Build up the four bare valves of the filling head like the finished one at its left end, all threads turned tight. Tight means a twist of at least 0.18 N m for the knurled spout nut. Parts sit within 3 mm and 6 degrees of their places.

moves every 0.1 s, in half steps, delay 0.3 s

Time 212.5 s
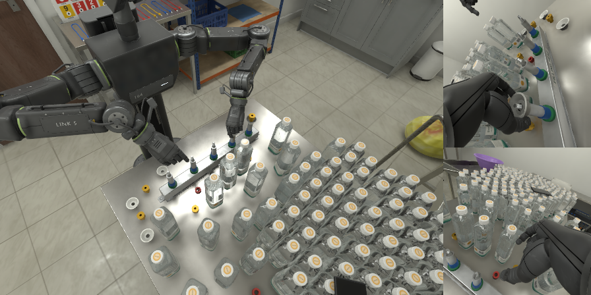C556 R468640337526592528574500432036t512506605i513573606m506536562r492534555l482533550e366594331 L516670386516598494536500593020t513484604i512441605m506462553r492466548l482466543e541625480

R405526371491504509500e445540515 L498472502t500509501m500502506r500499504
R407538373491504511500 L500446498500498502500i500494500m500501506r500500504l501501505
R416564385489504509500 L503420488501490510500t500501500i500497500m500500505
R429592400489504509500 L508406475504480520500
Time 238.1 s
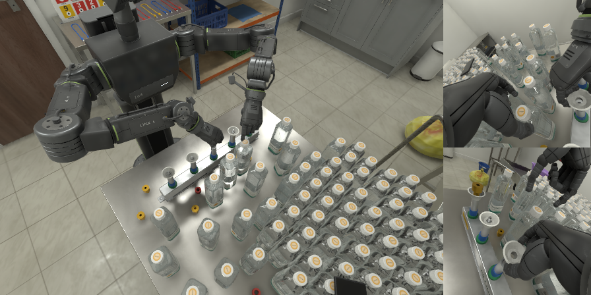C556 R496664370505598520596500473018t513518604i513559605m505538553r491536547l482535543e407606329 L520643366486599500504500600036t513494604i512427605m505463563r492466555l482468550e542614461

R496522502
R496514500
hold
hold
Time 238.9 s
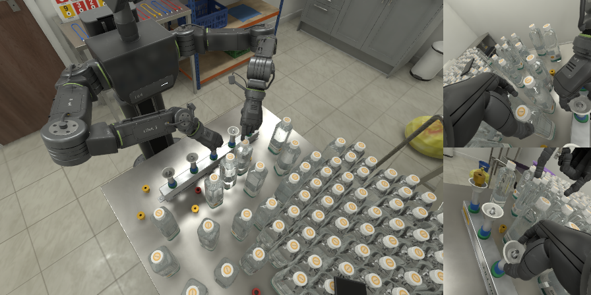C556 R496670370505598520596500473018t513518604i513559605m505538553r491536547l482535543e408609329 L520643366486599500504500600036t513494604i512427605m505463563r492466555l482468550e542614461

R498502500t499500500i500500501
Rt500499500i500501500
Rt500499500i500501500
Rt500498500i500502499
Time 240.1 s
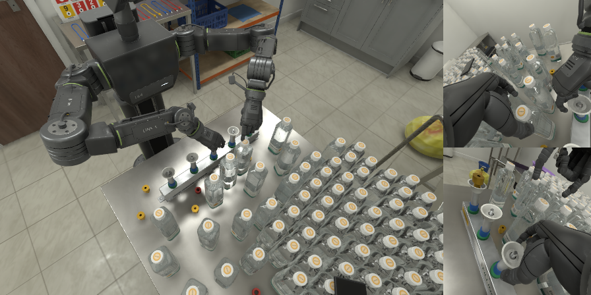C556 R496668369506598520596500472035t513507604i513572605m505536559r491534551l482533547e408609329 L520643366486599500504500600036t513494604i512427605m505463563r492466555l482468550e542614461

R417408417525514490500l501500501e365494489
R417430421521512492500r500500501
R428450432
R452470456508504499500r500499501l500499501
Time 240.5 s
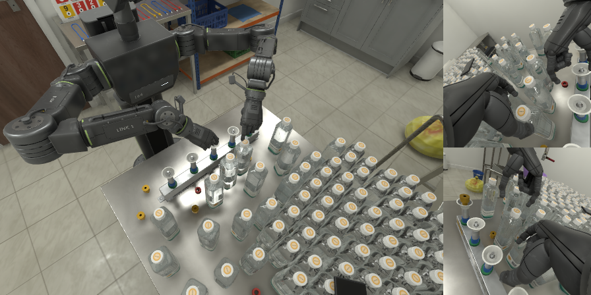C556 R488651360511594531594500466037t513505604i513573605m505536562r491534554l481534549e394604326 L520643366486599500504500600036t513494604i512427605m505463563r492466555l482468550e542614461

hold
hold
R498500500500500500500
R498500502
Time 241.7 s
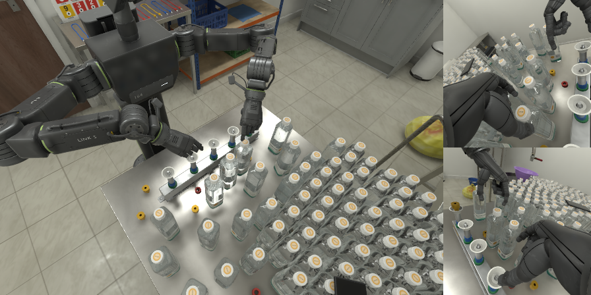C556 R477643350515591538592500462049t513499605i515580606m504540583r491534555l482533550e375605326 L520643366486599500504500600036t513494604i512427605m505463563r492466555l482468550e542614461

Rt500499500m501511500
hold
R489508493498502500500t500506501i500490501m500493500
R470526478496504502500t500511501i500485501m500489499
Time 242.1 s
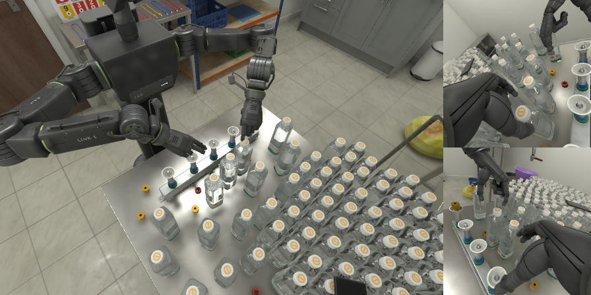C556 R477643350515591538592500462081t513489603i520589604m505585605r491534555l482533550e375605326 L520643366486599500504500600036t513494604i512427605m505463563r492466555l482468550e542614461

R446548458493510507500t500512501i500486501m500490500
R425568442487514509500t500513500i500488500m500490500
R412580431481520512500t500513500i500489500m500488500e425528512
R408586427479524514500t500512500i500496500m500488500e427526516
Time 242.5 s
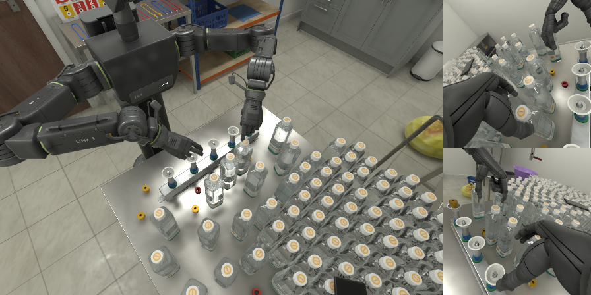C556 R475645348515592537592500461069t513497604i520577605m505580605r491534555l482533550e374606326 L520643366486599500504500600036t513494604i512427605m505463563r492466555l482468550e542614461

R406586428477526516500t500505500i500495500m500495500
R408586427475528516500t500504500m500496500
R408586427475528518500t500501500i500498500
R408588427475528518500t500506499i500497499m500495499r500500499l501500499
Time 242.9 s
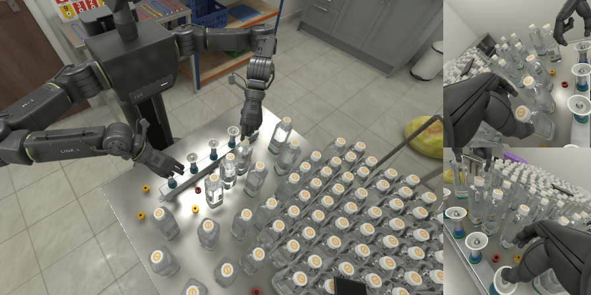C556 R462658336513596526587502451043t513511604i520567605m505567605r491534555l482533550e362611328 L520643366486599500504500600036t513494604i512427605m505463563r492466555l482468550e542614461

R408588427475526516500t499500500i500499500m500499500r501500500l501500500
R410586429477524514500t500501500
R418578435481520512500i500501500r500500501
R429566444487514509500
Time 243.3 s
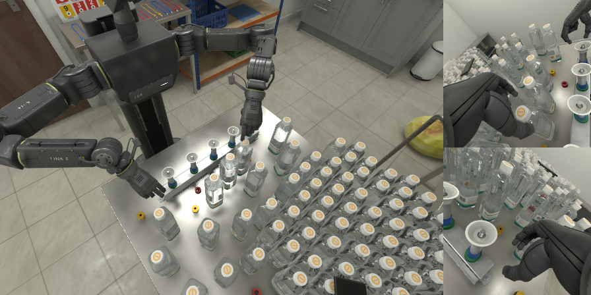C556 R448671325508599513579502439038t513514604i520564605m505564605r491534555l482533550e351616331 L520643366486599500504500600036t513494604i512427605m505463563r492466555l482468550e542614461

R449548460491510507500
R468528479
hold
R496502498
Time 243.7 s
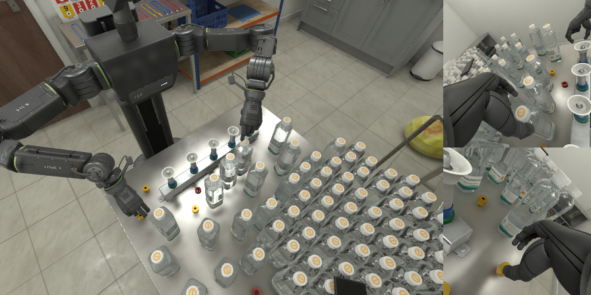C556 R433685313502600501571500430037t513515604i520564605m505564605r492534556l482533550e344622335 L520643366486599500504500600036t513494604i512427605m505463563r492466555l482468550e542614461

hold
hold
hold
hold
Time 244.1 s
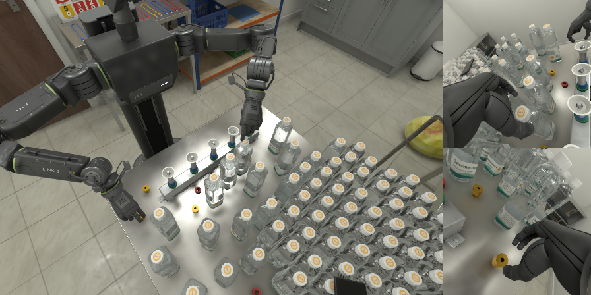C556 R431688311500600500570500428037t513515604i520564605m505564605r492534556l482533550e342623336 L520643366486599500504500600036t513494604i512427605m505463563r492466555l482468550e542614461

R500498504
R502496504
hold
hold
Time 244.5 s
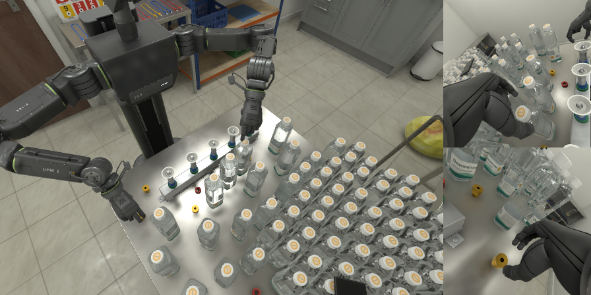C556 R431688310500600500570500428037t513515604i520564605m505564605r492534556l482533550e342623336 L520643366486599500504500600036t513494604i512427605m505463563r492466555l482468550e542614461

hold
R500518502
R498536502
R498550502e517506489
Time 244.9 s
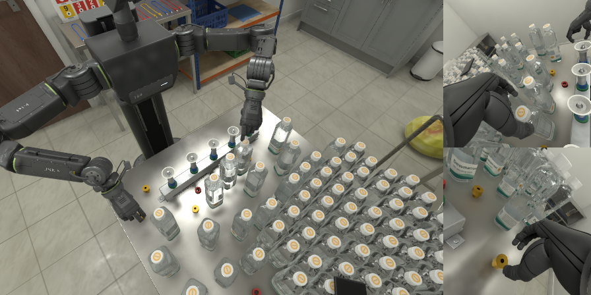C556 R431687311500600500570500428037t513515604i520564605m505564605r492534556l482533550e342623336 L520643366486599500504500600036t513494604i512427605m505463563r492466555l482468550e542614461

R498548502
R500540502
R498532502t500503500i500498500m500497500
R500520502t500505500i500496500m500495500
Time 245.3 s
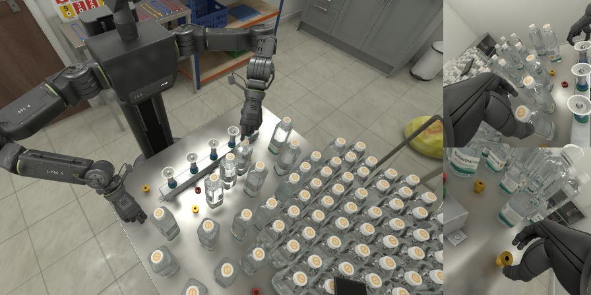C556 R431693311500600500570500428037t513515604i520564605m505564605r492534556l482533550e343624335 L520643366486599500504500600036t513494604i512427605m505463563r492466555l482468550e542614461

R498512502m500495500
Rt500504500i500496500m500495500
Rt500504500i500496500m500495500
Rm500495500
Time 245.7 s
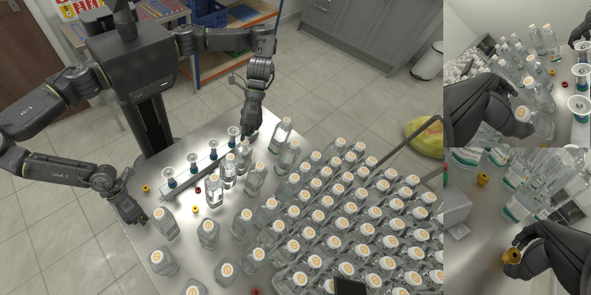C556 R431698311500600500570500428032t513517604i520562605m505562605r492534556l482533550e345625334 L520643366486599500504500600036t513494604i512427605m505463563r492466555l482468550e542614461

Rt500499500i500496500m500495500
Ri500496500m500500499
Rm500500499
Ri500496500
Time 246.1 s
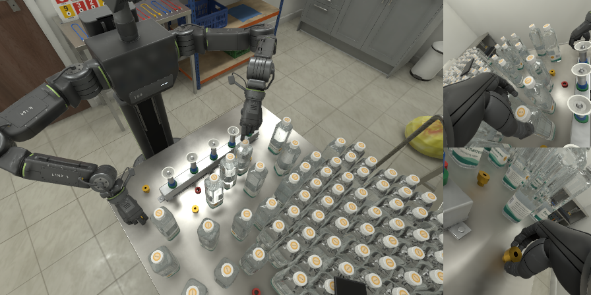C556 R431699311500600500570500428023t513520605i520557605m505556606r492534556l482533550e345625334 L520643366486599500504500600036t513494604i512427605m505463563r492466555l482468550e542614461

Rt500505500i500499500m500497500
Rt501511498i500497499m500494499r500500498l500500498
Rt501510498i500498499m500495499
Rt501509498r500500497l501500498
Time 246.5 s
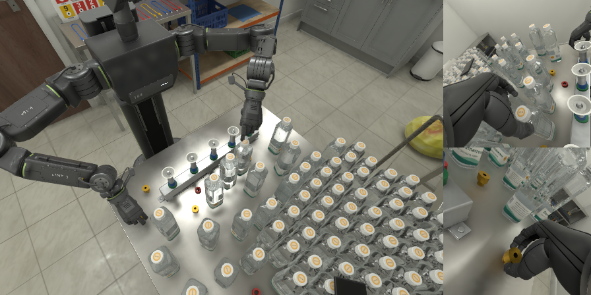C556 R431699311500600500570500428024t513518605i520554605m505556605r492534556l482533550e345625334 L520643366486599500504500600036t513494604i512427605m505463563r492466555l482468550e542614461

R504486506t501510498i499496499m500495498l501500498
R511456513t501512497i499495498m500494497r500500498
R522422526r500500498l500500498
R538392543t501513497i499493499m500493498r500500498l500500498
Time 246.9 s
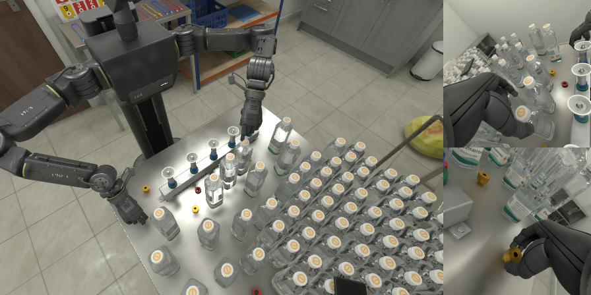C556 R431699311500600500570500428021t513521604i520554605m505554605r492534553l483533548e345625334 L520643366486599500504500600036t513494604i512427605m505463563r492466555l482468550e542614461

R551376560t501515496i499493498m499492497r500500498
R562370569t501517496i499492498m499491497r500500498l500500498e550452478
R566370575t501518494i499491497m499490496r500500498
R569372577r500501498l500501498
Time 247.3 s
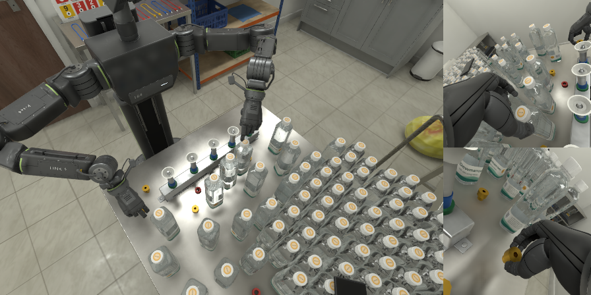C556 R435687315500600500570499428020t513521604i520554605m506554605r492533551l482533546e345623334 L520643366486599500504500600036t513494604i512427605m505463563r492466555l482468550e542614461

R571376578
R573384584t502518495e597410482
R567418577e596404492
R551472558r500501499l500501500e578428496
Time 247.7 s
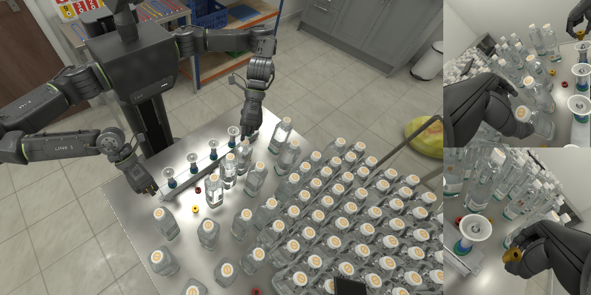C556 R446666326500600500570499428019t513522604i520553605m504553605r492534549l482533544e353615331 L520643366486599500504500600036t513494604i512427605m505463563r492466555l482468550e542615461

R529514536
R511524517
hold
Rr499501499l500501499
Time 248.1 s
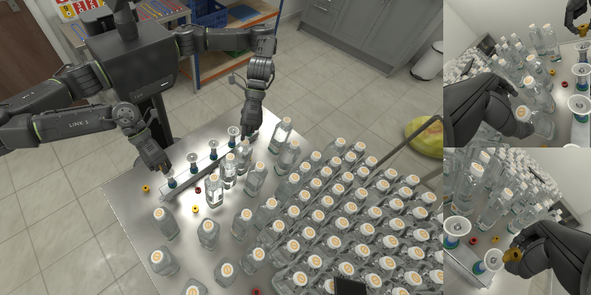C556 R456654338500600499570499428019t513521604i521553605m504553605r492535548l482534543e367601328 L520643366486599500504500600036t513494604i512427605m505463563r492466555l482468550e542614461

R498500502
hold
R500500502
R500504500
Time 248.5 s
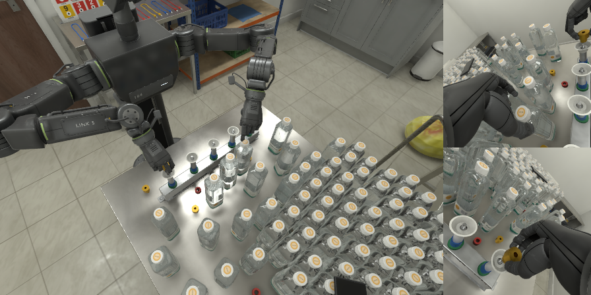C556 R457657339500600500570500428019t513521604i521553605m504553605r492535547l482535543e371600328 L520643366486599500504500600036t513494604i512427605m505463563r492466555l482468550e542614461

R500508500
R500512498
R500512500
R500514500
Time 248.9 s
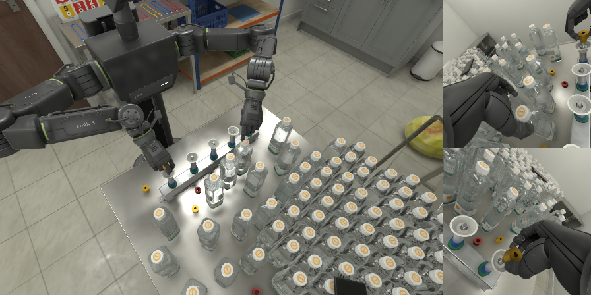C556 R457658339500600500570500428019t513521604i521553605m504553605r491536547l481536542e371601328 L520643366486599500504500600036t513494604i512427605m505463563r492466555l482468550e542614461

R500514500
R498514500
R498512502
R498514502
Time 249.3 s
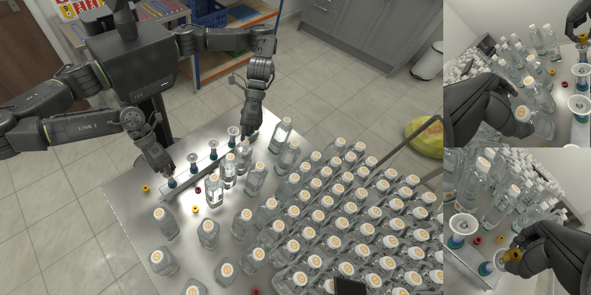C556 R458660338500600500570500428019t513521604i521553605m504553605r491536547l481536542e371602327 L520643366486599500504500600036t513494604i512427605m505463563r492466555l482468550e542614461

hold
hold
R500502502500500502500
hold
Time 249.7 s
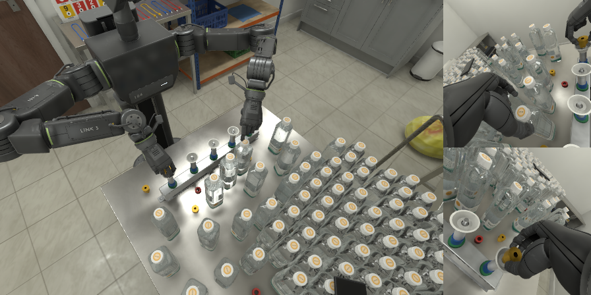C556 R458662338500600500570500428019t513521604i520553605m504553605r491536547l481536542e372603327 L520643366486599500504500600036t513494604i512427605m505463563r492466555l482468550e542614461

hold
R500498502
hold
hold
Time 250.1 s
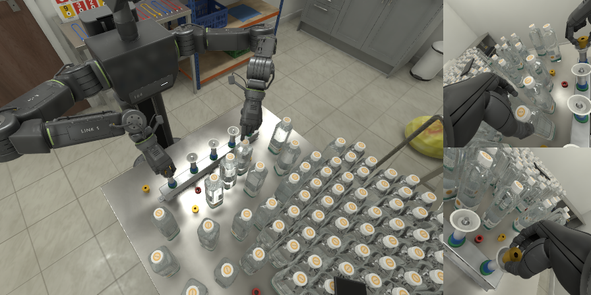C556 R458663338500600500570500428019t513521604i520553605m504553605r491536547l481536542e372603327 L520643366486599500504500600036t513494604i512427605m505463563r492466555l482468550e542614461

hold
hold
hold
R498502502t501512497i498495499m500494498
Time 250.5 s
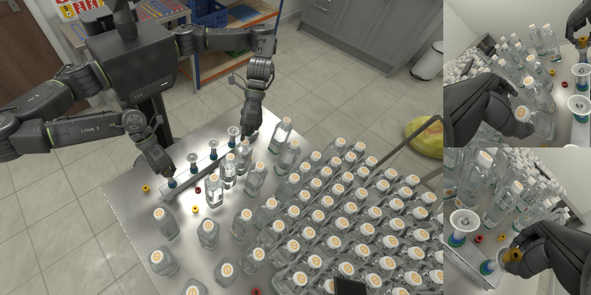C556 R458662338499600500570500428019t513521604i520553605m504553605r491536547l481536542e372603327 L520643366486599500504500600036t513494604i512427605m505463563r492466555l482468550e542614461

Rt500503500i500499500m500499500
Rt500499500i500501500m500501500
Rt500499500i501501500m500501500
Rt500498500i500502500m500502500
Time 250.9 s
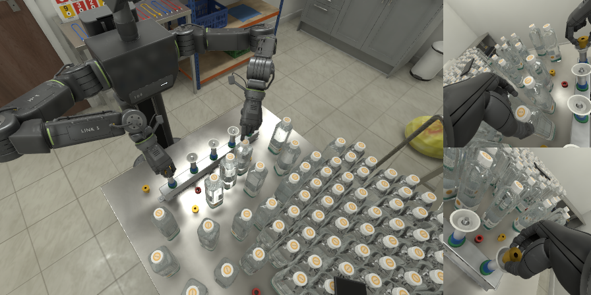C556 R458663338500600500570500428020t513521605i520553605m504553605r491536547l481536542e372603327 L520643366486599500504500600036t513494604i512427605m505463563r492466555l482468550e542614461

R496496500500498500500t500498500i500503500m500502500
R484476495504492498500t500494500i500507500m500509500r500500501l500500501
R465458489506484496500t500496500i500507500r500498505l501497503
R432462480511472493500t500498500m501506500r500499504l500499503
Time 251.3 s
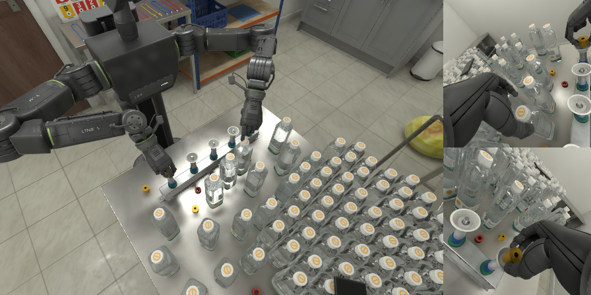C556 R458663338499600500570500428024t512519605i521555605m504555605r491536547l481536542e372603327 L520643366486599500504500600036t513494604i512427605m505463563r492466555l482468550e542614461

R403482472515460491500r500498504l500499504
R389510469519450490500i499501500r500500504l500500502
R391536469521446490500
R410564479521444488500r500501503l500500501
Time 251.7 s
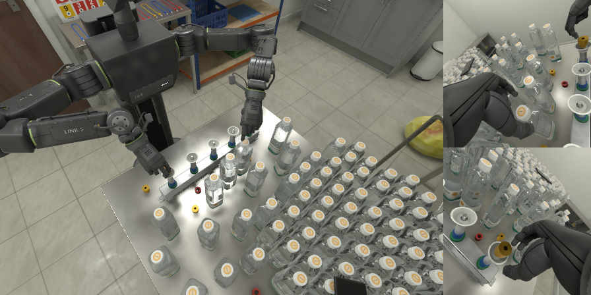C556 R451658336501600504577501436036t512515605i520562605m505563605r491534551l482534545e362604329 L520643366486599500504500600036t513494604i512427605m505463563r492466555l482468550e542614461

R431586490519442488500i500501500m500501500r500500502
R454606502517446489500l500500501
R473614508515452491500l501500501
R487610513511464493500i500501500l501500501
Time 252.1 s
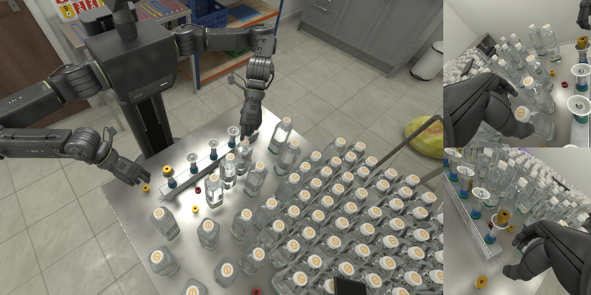C556 R435664332504598517592503462036t512515605i520563605m505563605r491534554l481534547e338617339 L520643366486599500504500600036t513494604i512427605m505463563r492466555l482468550e542614461

R495592514508476495500
R497560512l500500501
R499530508
R499510506
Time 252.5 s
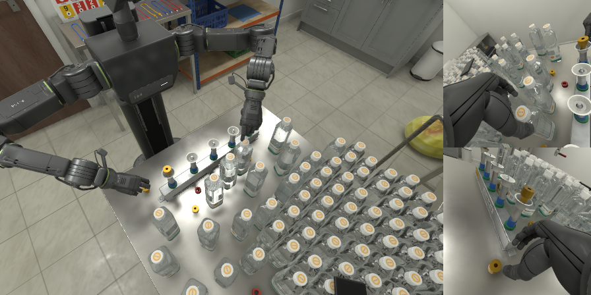C556 R430682333504596527599500487037t512515605i520564605m505564605r491534555l482534548e335622341 L520643366486599500504500600036t513494604i512427605m505463563r492466555l482468550e542614461

hold
Rl500499501
hold
R500508504
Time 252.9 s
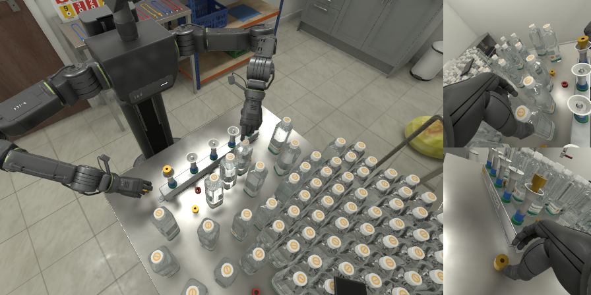C556 R430688335503596528600499490037t512515605i520564605m505564605r491534555l482534549e337623340 L520643366486599500504500600036t513494604i512427605m505463563r492466555l482468550e542614461

R501524508l501500500
R501540510500500502500
R501546512
R501544512
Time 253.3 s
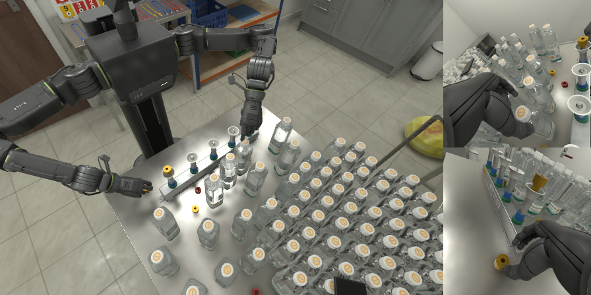C556 R430689335503596528600499490037t512515605i520564605m505564605r491534555l482533550e337623340 L520643366486599500504500600036t513494604i512427605m505463563r492466555l482468550e542614461

R501536510
R499526508t500506500i500495500m500495500
hold
R500508504i500495500m500495500
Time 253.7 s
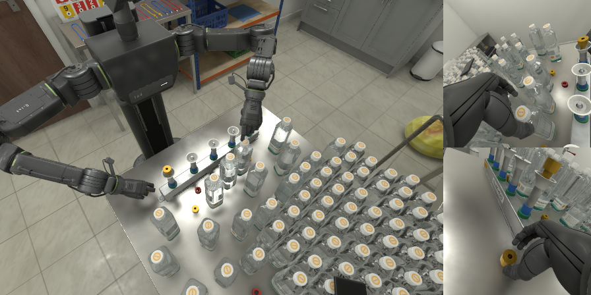C556 R430696336502596528600500490037t512515605i520564605m505564605r491534555l482533550e339624338 L520643366486599500504500600036t513494604i512427605m505463563r492466555l482468550e542614461

Rt500505500i500495500m500495500
Rt500505500i500496500m500495500
Rt500500499i500495500m500495500
Rt500501499i500499500m500499499
